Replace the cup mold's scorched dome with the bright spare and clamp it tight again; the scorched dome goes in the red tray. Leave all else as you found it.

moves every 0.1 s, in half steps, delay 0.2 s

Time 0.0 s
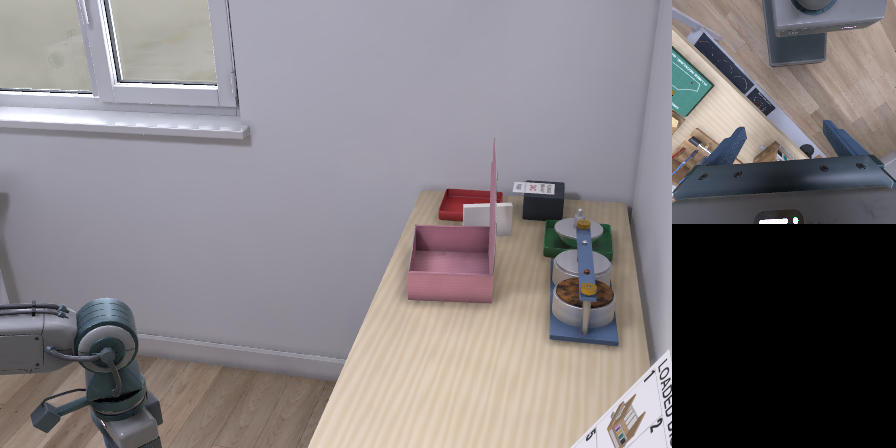C525 R431678444499600500438500578110e349613415

hold
R500498500
R500490500e500490500
R500480500e500478500
R500468500e500466500
R500460500e500460500
R500450500e500456500
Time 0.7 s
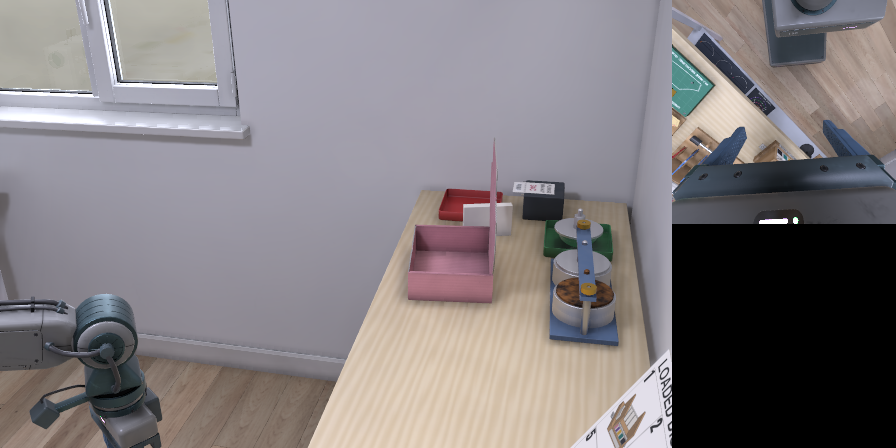C525 R431676444499600500438500578110e349609415

R500442500e500454500
R500446500e500454500
R500450500e500454500
R500456500e500454500
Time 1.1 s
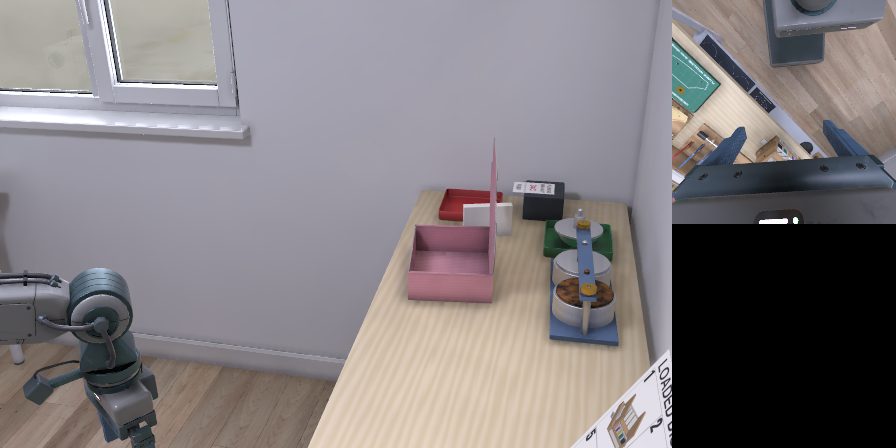C525 R431665444500600500438500578110e349600415

R500454500e500454500
R500458500e500454500
R500456500e500454500
R500454500e500454500
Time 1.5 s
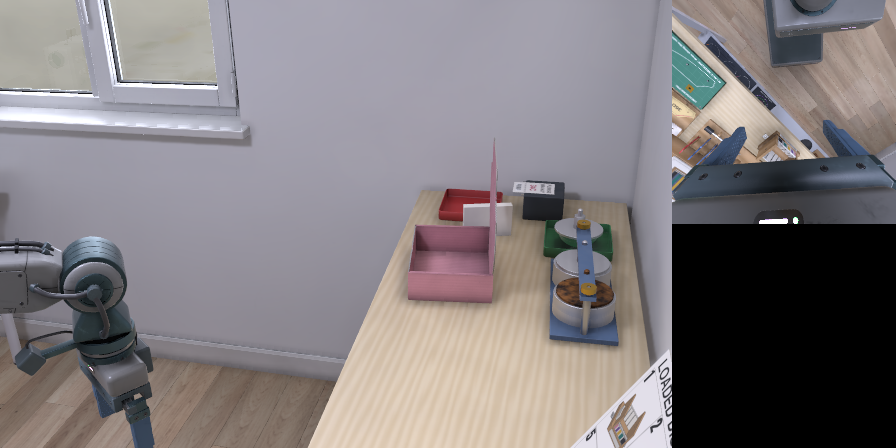C525 R431656444499600500438500578110e349591415

R501454499e500454500
R500456500e500454500
R500454500e500454500
R500452500e500454500
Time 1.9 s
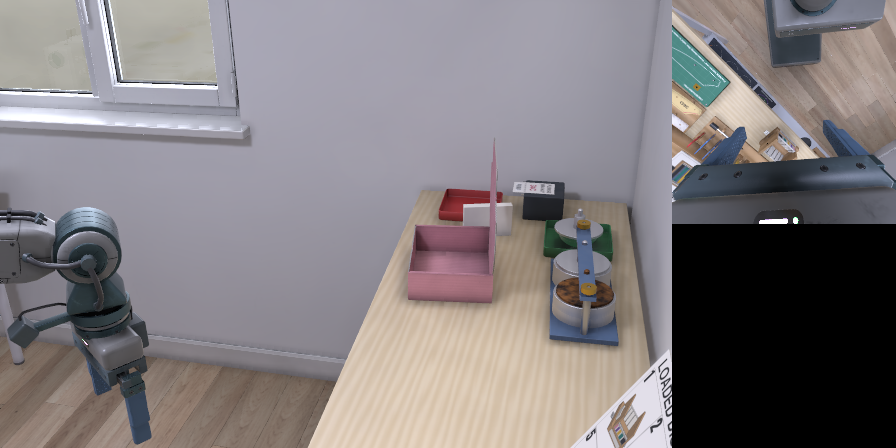C525 R431647444500600500438500578110e349582415

R500452500e500454500
R500456500e500454500
R500458500e500454500
R500456500e500454500
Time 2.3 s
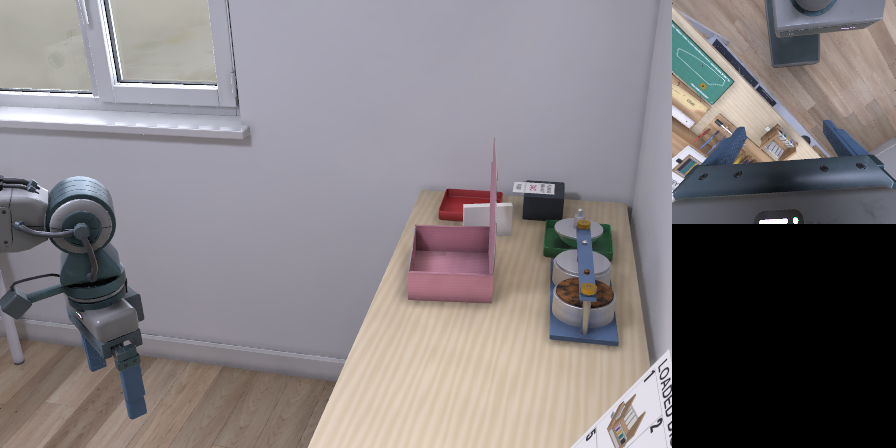C525 R431638444499600500438500578110e349575415

R500454500e500454500
R500454500e500454500
R500456500e500454500
R500458500e500454500
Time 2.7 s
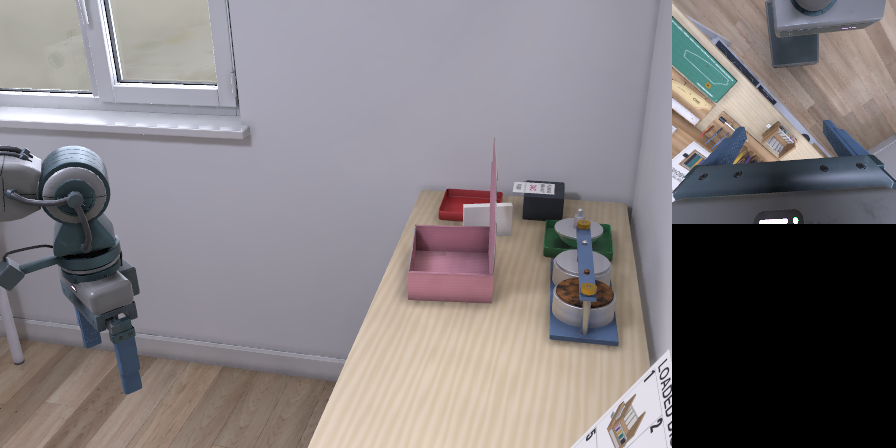C525 R431628444499600500438500578110e349563415

R500462500e500454500
R500472500e500462500
R500482500e500476500
hold
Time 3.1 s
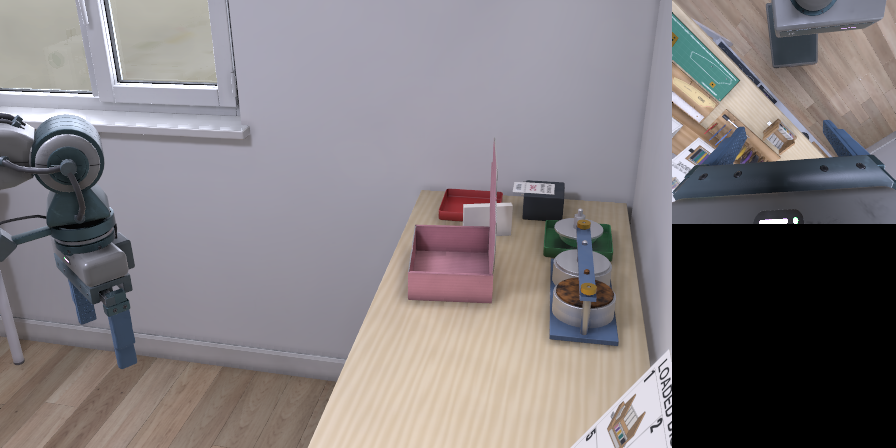C525 R431620444499600500438500578110e349554415

hold
hold
hold
hold
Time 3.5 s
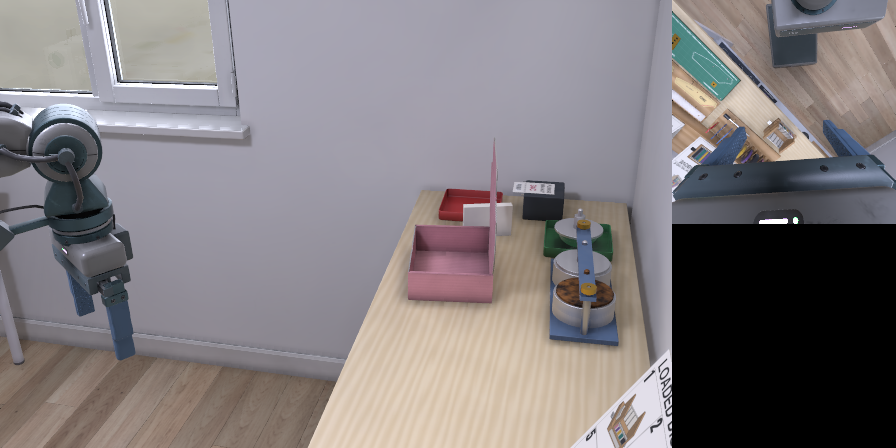C525 R431619444499600500438500578110e349553415

B502500503
B507500511
B515500523
B523501536
B530501547
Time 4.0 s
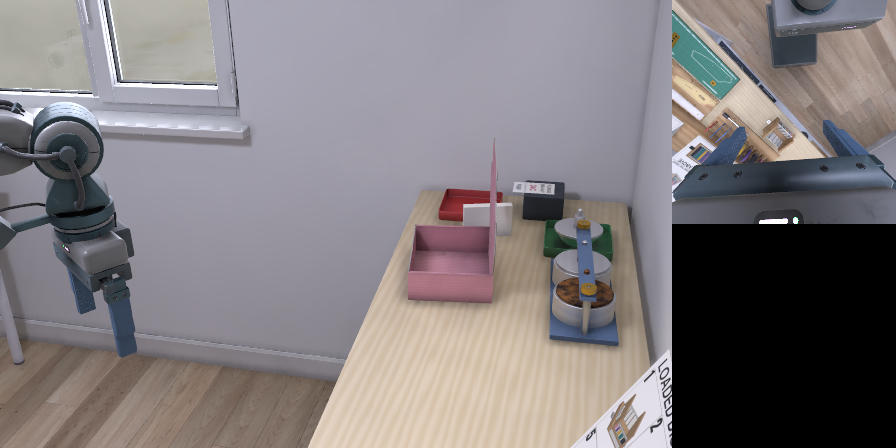C525 R432619447500600500436500577110e351553417

B535502556
B541502563
R500500503 B546503571
B550504576
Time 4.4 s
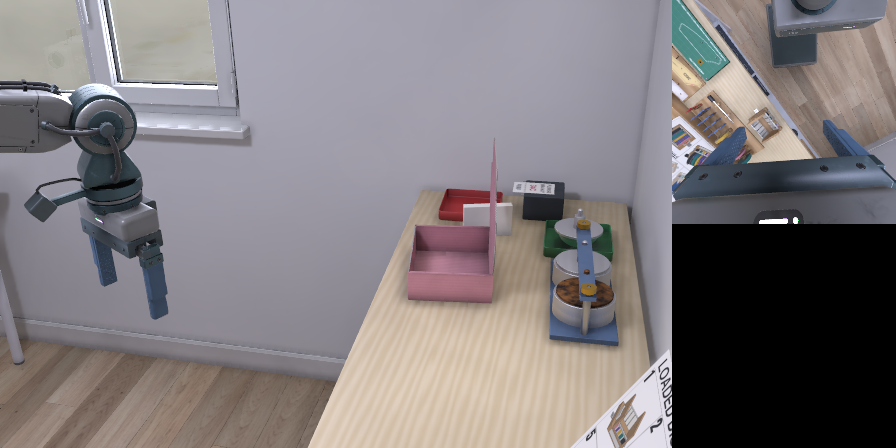C525 R435619470499600500425500567110e359553427

B552504582
B555504584
B556505585
B557505587
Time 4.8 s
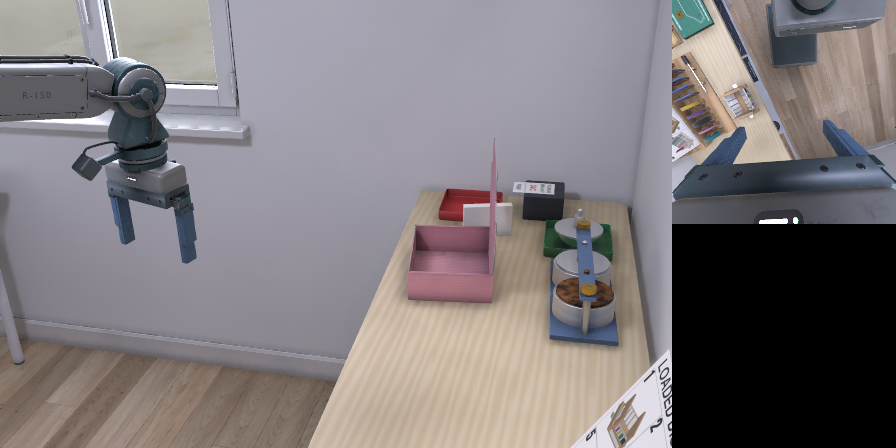C525 R434619504499600500413500548110e370553446

B555505586
B554504581
B551504577
B547504571
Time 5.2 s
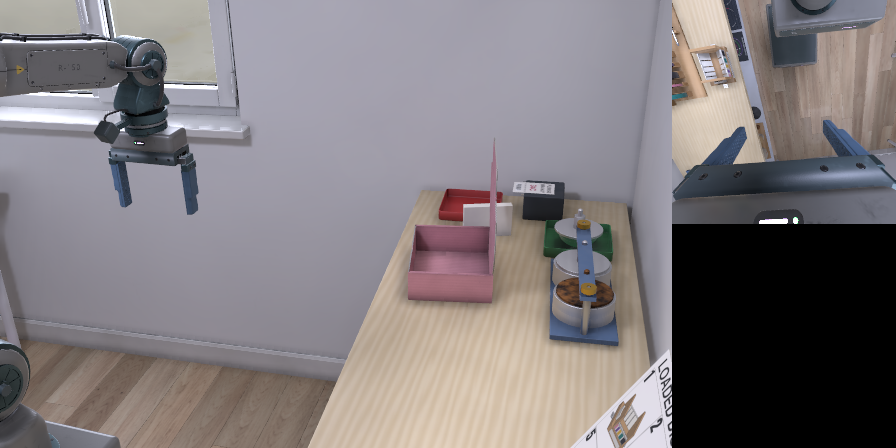C525 R424619540500600500403500526110e376553468

B542503565
B537503556
B532502546
B525502537
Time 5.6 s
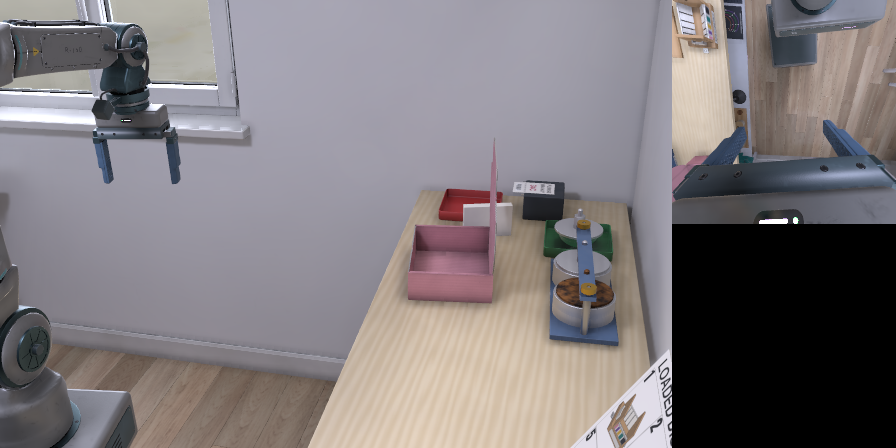C525 R411619566500600499400500507110e377553485

R502500498 B518501525
B510501515
B504501506
B504501501
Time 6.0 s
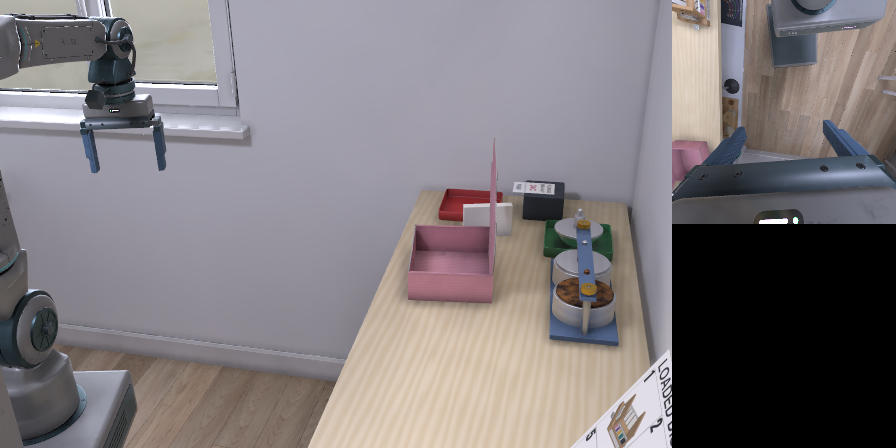C525 R404619577500600499400500499110e376553494

B509501499
B517501497
B523501494
B530501490
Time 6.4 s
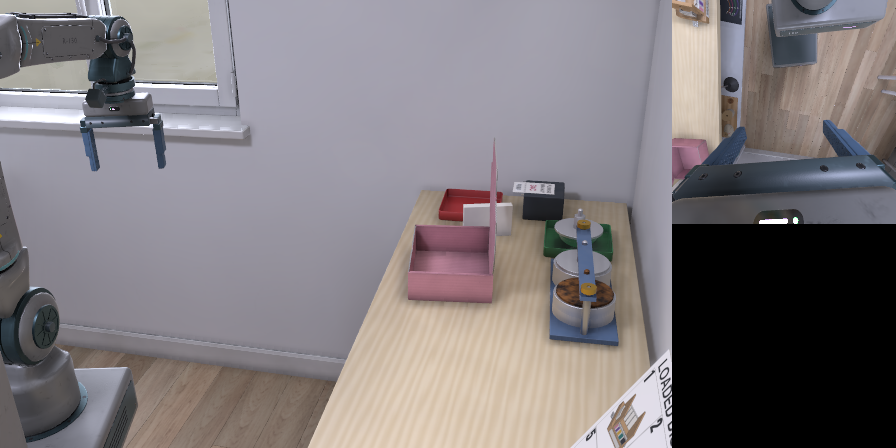C525 R404619580500600500400500499110e376553497

B535500486
B541500482
B546499480
B552499481
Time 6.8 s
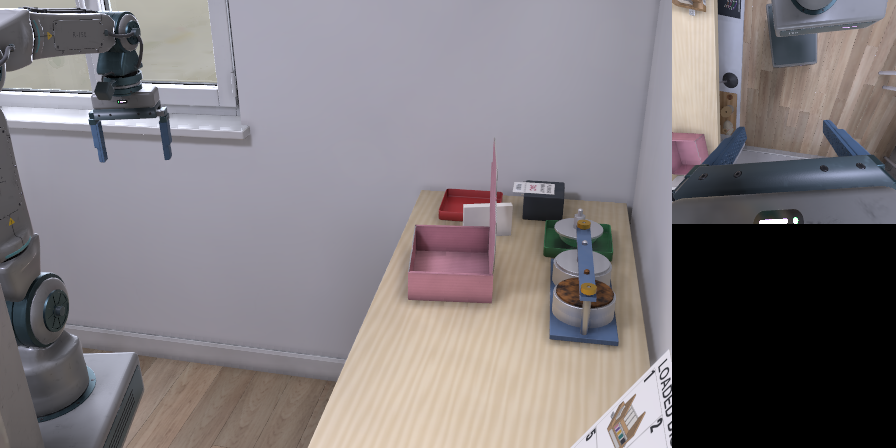C525 R405619593500600500400500501110e376553510

R502500500 B556499479
B561499480
B565498478
B569498477
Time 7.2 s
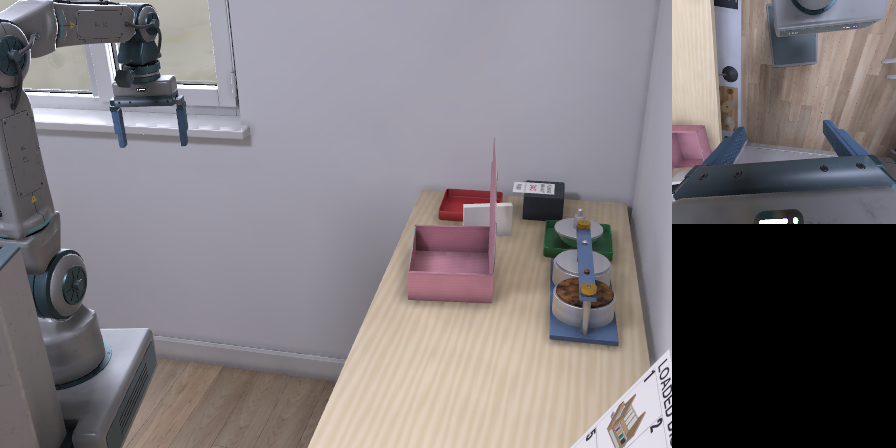C525 R410619613500600500400500505110e378553532

B571497477
B574497479
B577497479
B579497481
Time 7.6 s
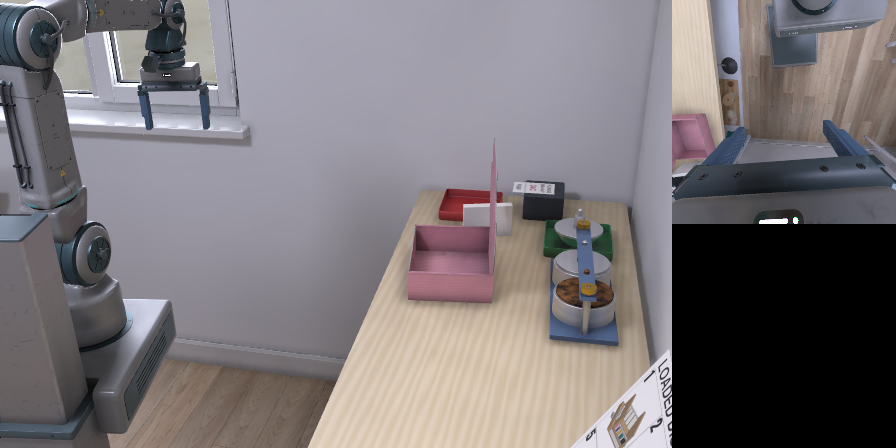C525 R418619639500600500401500511110e381553560

B580497481
B580497481
R500500500 B580498483
B580498483
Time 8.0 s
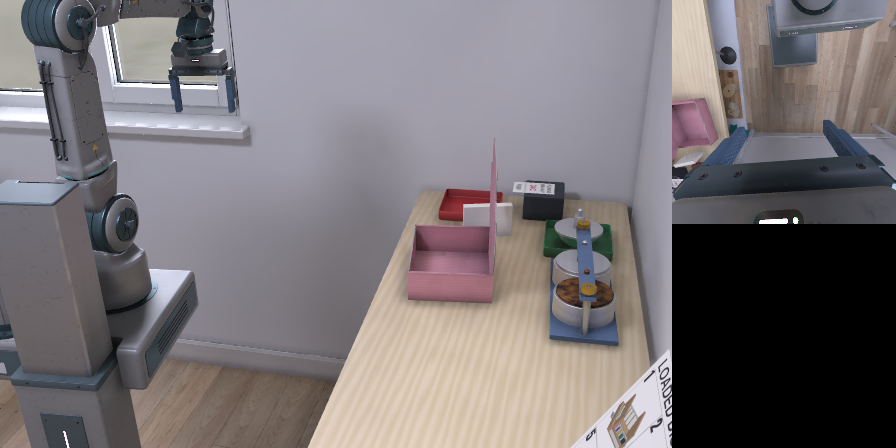C525 R428619668500600500401500516110e386553592

B580498483
B578498481
B576498482
B574498483
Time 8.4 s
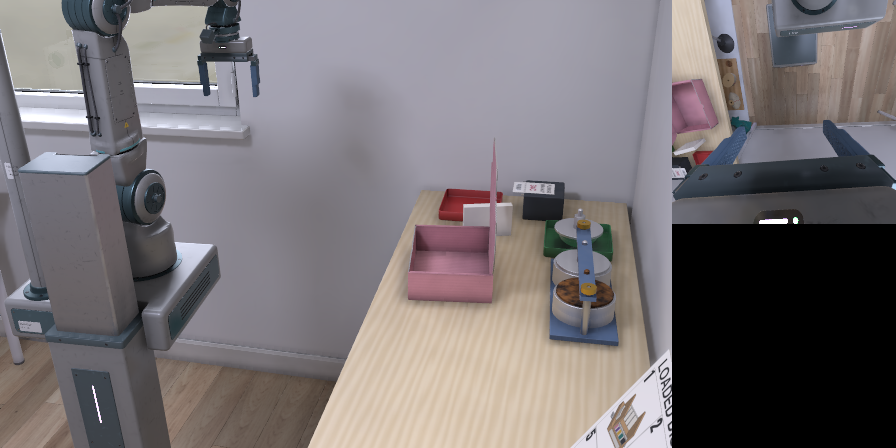C525 R439619697500600500402500522110e393553623

B571498484
B568498485
B564499487
B560499487
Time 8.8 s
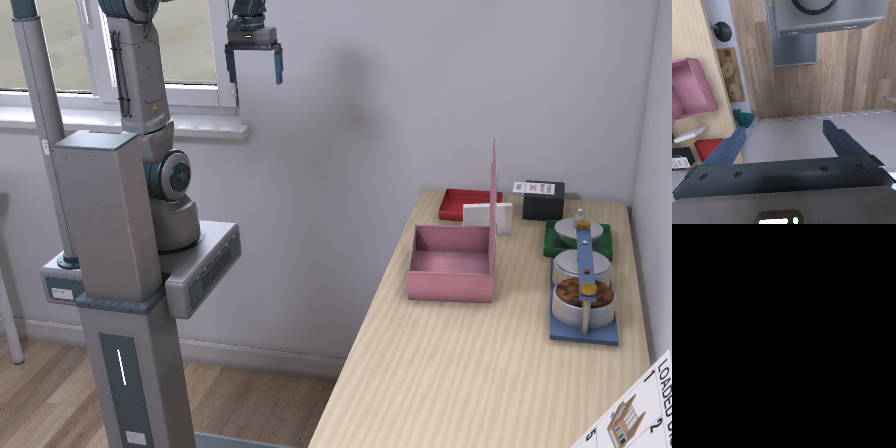C525 R450619723500600500404500527110e401553651

B556499488
B551499487
B546499490
B540499491
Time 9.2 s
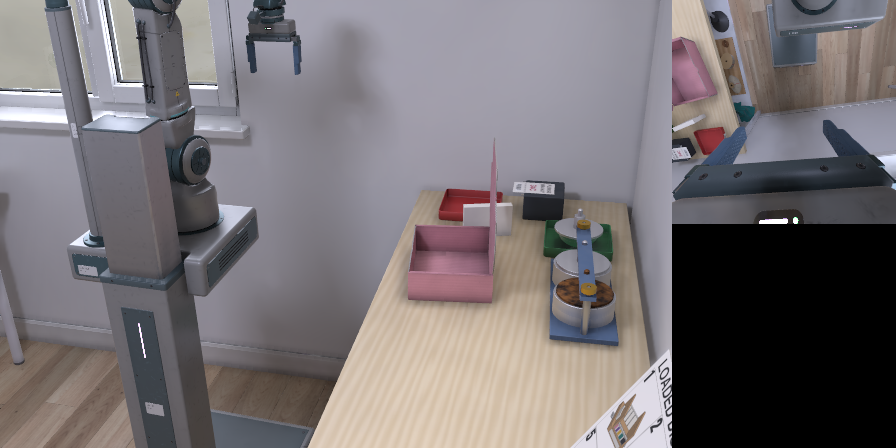C525 R460619743500600500405500530110e408553672

B534499492
B528499494
B522500497
B516500499
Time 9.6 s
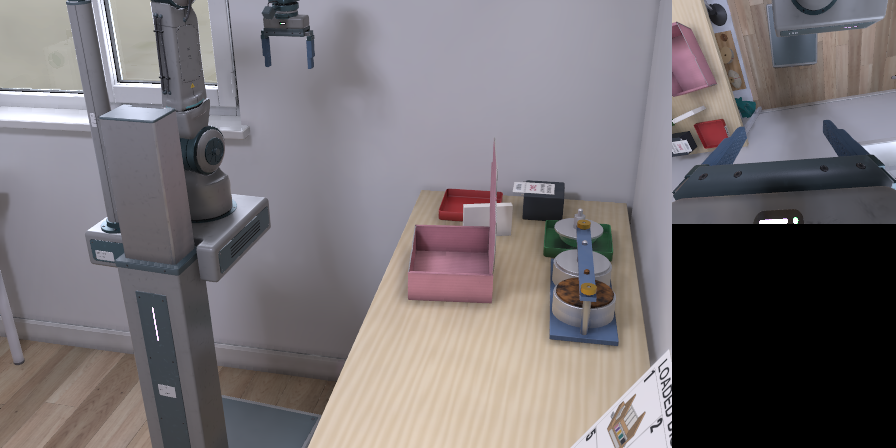C525 R467619755499600500406500533110e413553686

B509500499
hold
B501500494
B502500486
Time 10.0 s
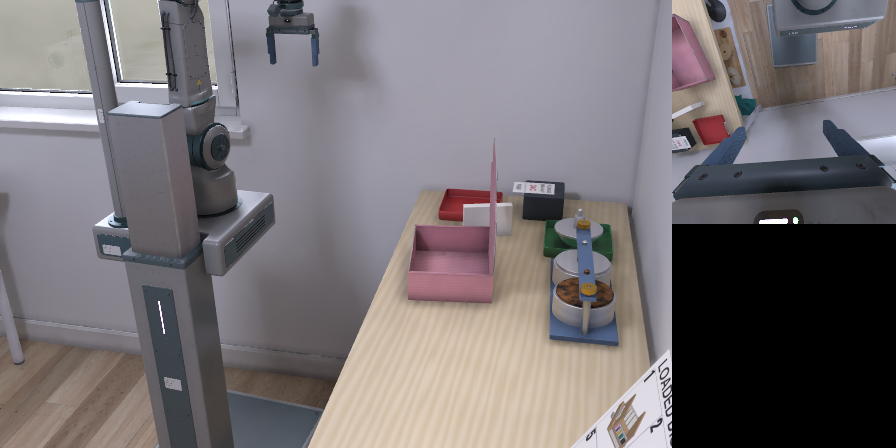C525 R468619759499600500406500533110e414553690

B504500477
B505499470
B506499464
B507499457
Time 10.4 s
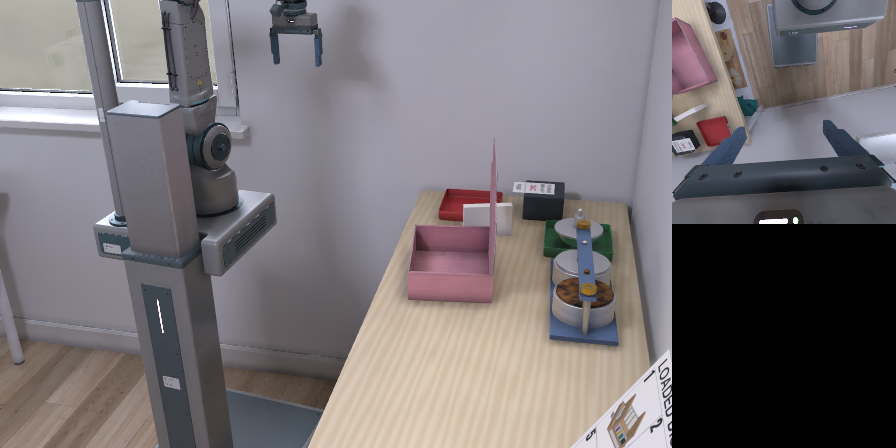C525 R473619757500600500407500537110e415553691

R502500499 B509499451
R502500499 B510499445
B511499440
B512499435
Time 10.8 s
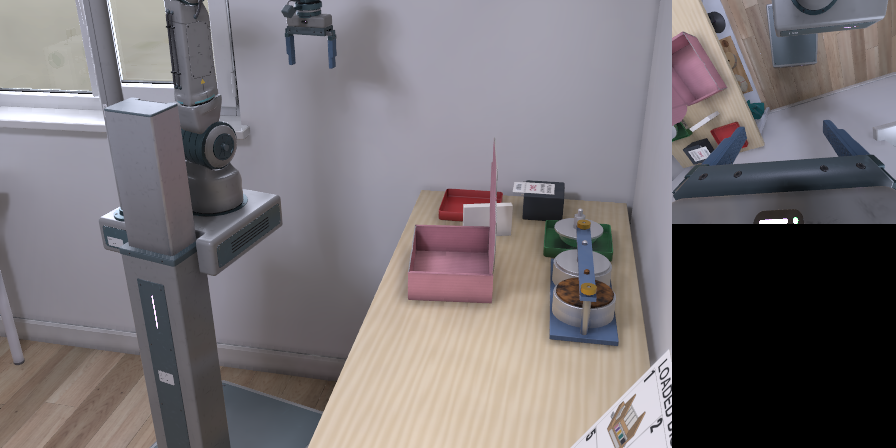C525 R484619751500600500413500550110e418553693

B513499430
B513499425
B514499420
B514498416
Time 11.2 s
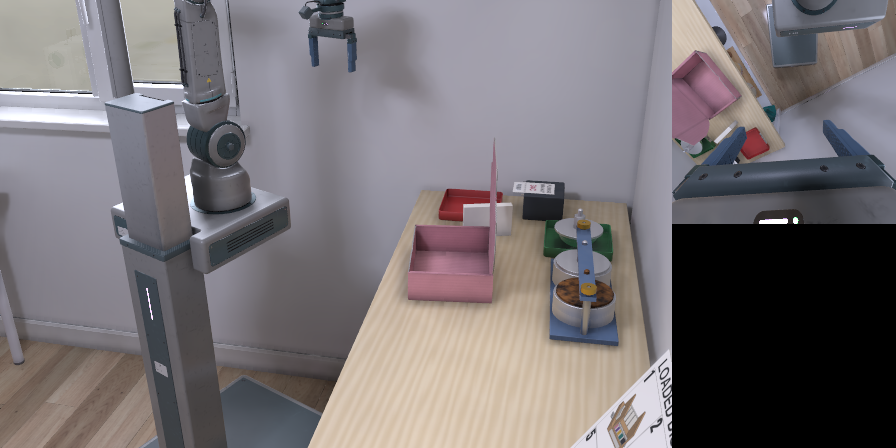C525 R498619740499600500424500565110e423553696

R502500499 B515498414
B515498412
B516498412
B516498410
